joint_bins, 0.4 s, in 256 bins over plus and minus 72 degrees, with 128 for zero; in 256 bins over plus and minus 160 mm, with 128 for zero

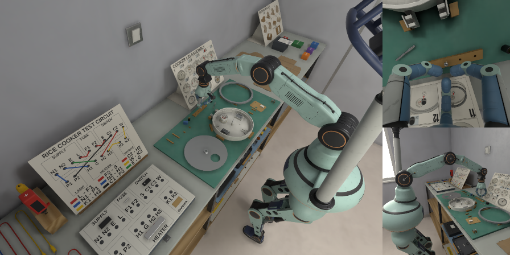R joints 3 59 53 1 61 -48, 651 -32 54, -1 0 -100, 70 71 0, 16, tips 0 -16 132, 14 8 133, -14 8 132. Torso joints 283. Base. Camera 99 831 967, 39 -54 -74, -79 -62 4

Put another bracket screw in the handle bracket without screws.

128 132 128 127 123 129 29 128 128 128 128 128 128 128 128 128 128 128 128 128
